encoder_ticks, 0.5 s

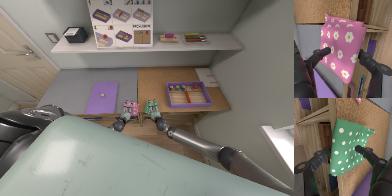R joints 30 19 -92 85 15 -36 60, 474 105 10, 59 48 -65, 62 24 74, 52, tips 0 -37 145, 23 102 129, 0 33 147, -23 102 129. L joints 18 54 -97 104 54 -43 68, 410 276 10, 75 6 -66, -63 -23 -74, 52, tips 0 37 145, 23 -98 133, 0 -33 147, -23 -103 129. Torso joints 886. Base. Head 19 57. Camera 119 24 799, 51 17 -84, 32 -95 0
2387,2266,1007,3017,2220,1636,2728,52,0,-37,145,23,102,129,0,33,147,-23,102,129,2249,2658,950,3235,2657,1555,2820,52,0,37,145,23,-98,133,0,-33,147,-23,-103,129,886,0,0,2048,2263,2700

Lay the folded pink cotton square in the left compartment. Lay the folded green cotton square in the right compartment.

2383,2274,1003,3029,2229,1633,2722,35,0,-28,145,23,102,129,0,24,147,-23,103,129,2243,2655,947,3238,2672,1556,2809,34,0,27,145,23,-102,129,0,-24,147,-23,-102,129,886,0,0,2048,2263,2701
